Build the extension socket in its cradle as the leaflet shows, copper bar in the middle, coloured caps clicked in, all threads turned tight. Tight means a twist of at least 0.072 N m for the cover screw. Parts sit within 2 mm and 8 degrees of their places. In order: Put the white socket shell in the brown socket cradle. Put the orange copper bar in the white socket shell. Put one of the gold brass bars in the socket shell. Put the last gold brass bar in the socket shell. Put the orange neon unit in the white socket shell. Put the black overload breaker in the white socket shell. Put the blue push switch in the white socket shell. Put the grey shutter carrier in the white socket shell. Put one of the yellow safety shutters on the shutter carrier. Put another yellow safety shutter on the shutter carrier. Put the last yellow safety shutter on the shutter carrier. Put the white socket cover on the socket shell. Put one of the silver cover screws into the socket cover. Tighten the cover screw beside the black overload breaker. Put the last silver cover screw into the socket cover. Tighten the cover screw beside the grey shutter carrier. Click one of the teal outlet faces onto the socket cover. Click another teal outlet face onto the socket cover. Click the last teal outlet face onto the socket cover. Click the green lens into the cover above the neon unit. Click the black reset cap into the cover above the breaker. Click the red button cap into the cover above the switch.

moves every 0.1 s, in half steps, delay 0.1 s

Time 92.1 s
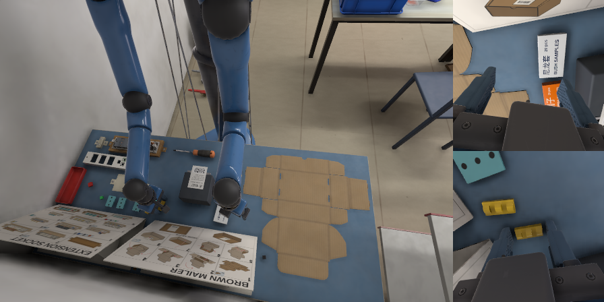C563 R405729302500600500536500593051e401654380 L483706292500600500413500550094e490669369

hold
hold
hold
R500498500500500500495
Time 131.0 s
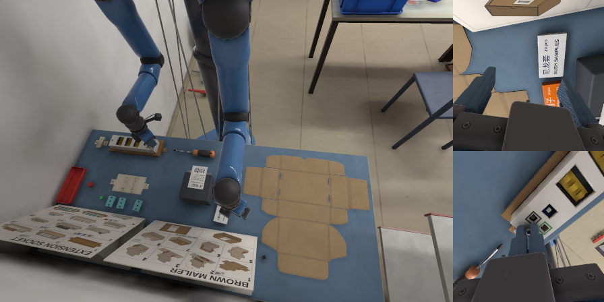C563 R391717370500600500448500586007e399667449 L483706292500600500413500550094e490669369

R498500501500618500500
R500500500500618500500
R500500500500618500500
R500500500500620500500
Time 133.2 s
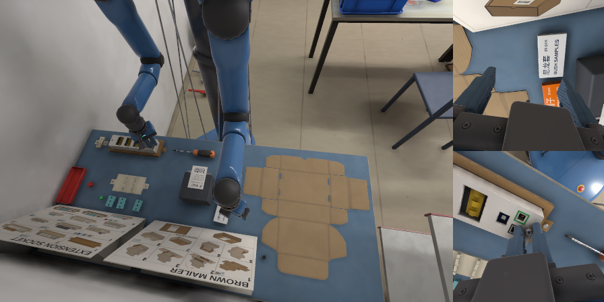C563 R391718370500600500575500566014e399667450 L483706292500600500413500550094e490669369

R500500500500382500500
R500500500500382500500
R500498500500382500500
R500498500500382500500
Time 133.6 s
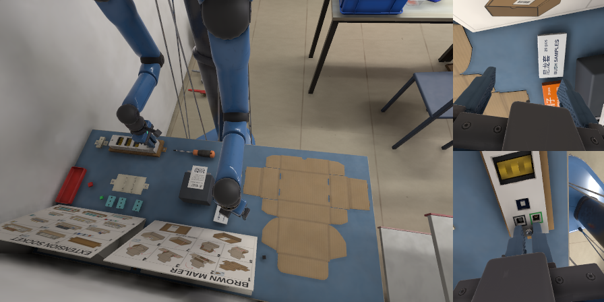C563 R391718370500600500496500600014e399667450 L483706292500600500413500550094e490669369

R500500500500380500500
R500500500501380502500
R500500500501382502500
R500500500500382500500
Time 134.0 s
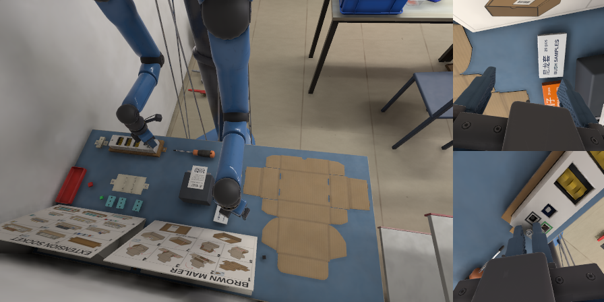C563 R391718370500600499419500559014e399667450 L483706292500600500413500550094e490669369

R500500500502382499500
R500500500500382500500
R500498500500382500500
R501498502501382502500
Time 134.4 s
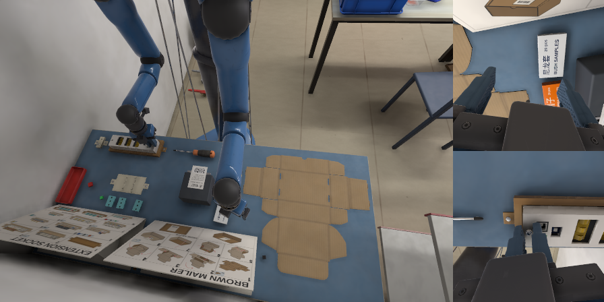C563 R391718370500600500403500474014e399667449 L483706292500600500413500550094e490669369

R500500500501382502500
R500500500500380500500
R500500500500380500500
R500500500500382500500
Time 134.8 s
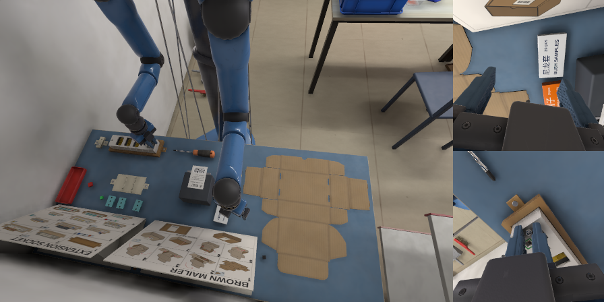C563 R391718370500600500460500408014e399667449 L483706292500600500413500550094e490669369

R500500500500382500500
R500500500500382500500
R500500500500382500500
R500498500500380500500
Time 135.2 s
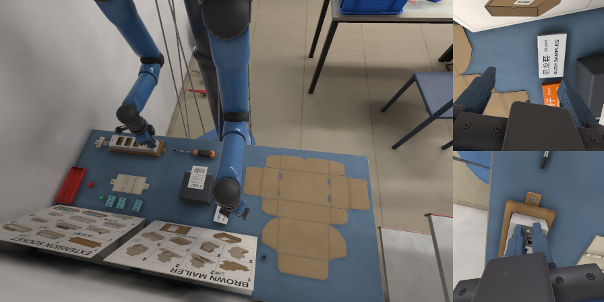C563 R391718370500600500547500412014e399667449 L483706292500600500413500550094e490669369

R500498500500382500500
R500500500500408500500
R500500500500456500500
hold
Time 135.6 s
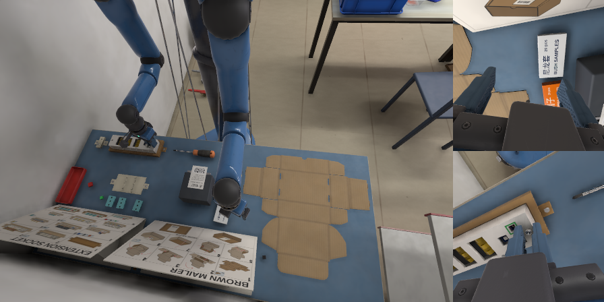C563 R391718370500600500594500467014e399667449 L483706292500600500413500550094e490669369

hold
R500500500500500500495
hold
R500500500500500500495
R500500500500500500497
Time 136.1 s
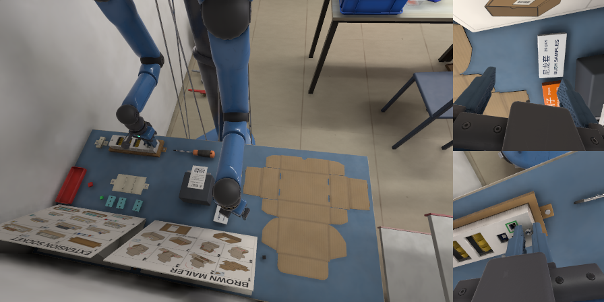C563 R391718370500600500595500468009e399667449 L483706292500600500413500550094e490669369

hold
hold
R500500500500500500497
hold
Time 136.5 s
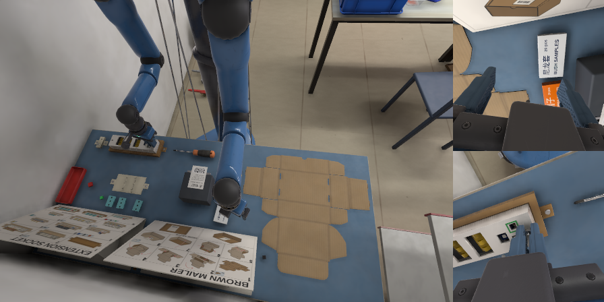C563 R391718370500600500595500468008e399667449 L483706292500600500413500550094e490669369

R500500500500508500500
R500500500498550501500
R500500500498594501500
R500500500500614500500
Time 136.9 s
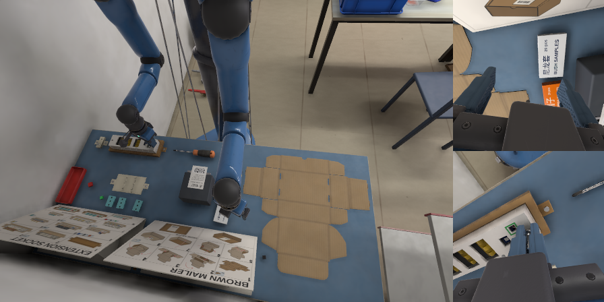C563 R391718370500600499577500436008e399667450 L483706292500600500413500550094e490669369

R500500500500618500500
R502500499500620500500
R502500499500620500500
R500500500499618498500
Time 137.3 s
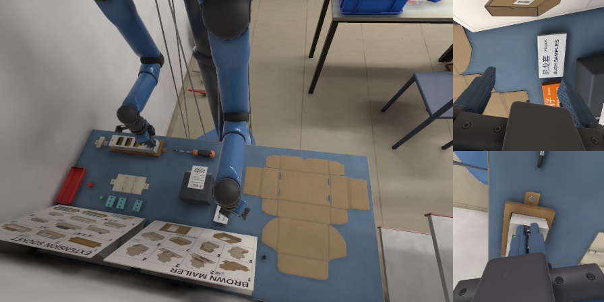C563 R391718370499600500498500400008e399667449 L483706292500600500413500550094e490669369

R500500500499618498500
R500500500500618500500
R500500500500618500500
R500500500500620500500
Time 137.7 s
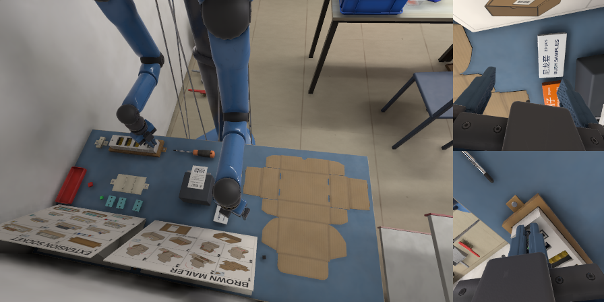C563 R391718370500600500421500439008e399667450 L483706292500600500413500550094e490669369

R499500498500620500500
R499500498500618500500
R499500498500618500500
R499500498498618501500
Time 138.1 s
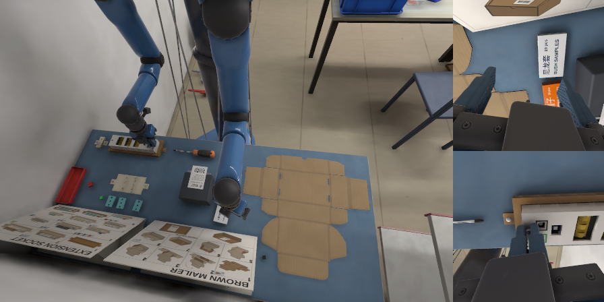C563 R391718370500600500403500524008e399667449 L483706292500600500413500550094e490669369

R499500498498618501500
R499500498500618500500
R499500498500618500500
R498500499500620500500
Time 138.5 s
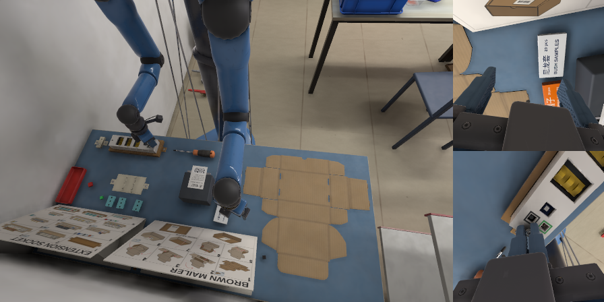C563 R391718370500600500458500591008e399667449 L483706292500600500413500550094e490669369

R498500501498620501500
R500500500498618501500
R500500500500618500500
R500500500500618500500
